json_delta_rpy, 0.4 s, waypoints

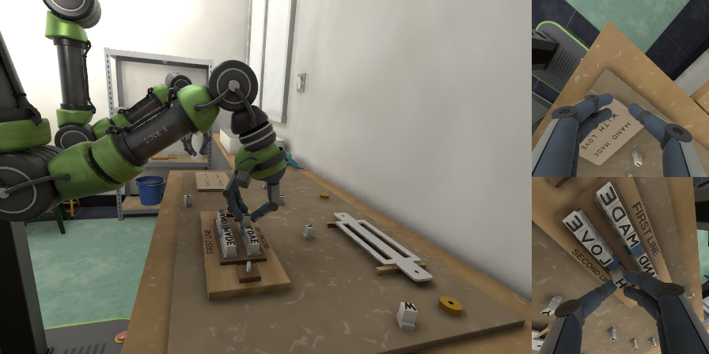R 490 -235 873, -8 29 -95, -87 45 21, 8, tips 0 -13 145, 12 14 146, -12 11 146. L 407 289 897, 0 -1 -100, 83 56 0, 21, tips 0 20 146, 12 -19 147, -12 -18 147. Base. Camera 380 -706 1080, 28 92 -27, 96 -27 7

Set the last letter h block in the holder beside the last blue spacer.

{"right": {"position": {"x": -0.2, "y": 1.0, "z": -2.4}, "grip": 0.00, "thumb": {"thumb_x": 0.0, "thumb_y": 2.6, "thumb_z": -0.8}, "index": {"index_x": 0.0, "index_y": -4.5, "index_z": -1.6}, "middle": {"middle_x": 0.0, "middle_y": -0.5, "middle_z": -0.5}}, "left": {"position": {"x": -0.1, "y": -0.1, "z": 0.0}, "rotation": {"roll": -0.1, "pitch": 0.0, "yaw": 0.0}, "thumb": {"thumb_x": 0.0, "thumb_y": -0.3, "thumb_z": 0.0}, "index": {"index_x": 0.0, "index_y": -0.1, "index_z": -0.1}, "middle": {"middle_x": 0.0, "middle_y": -0.5, "middle_z": 0.0}}, "base": {"forward": 0.1, "left": 0.1, "turn_left": 0.0}}
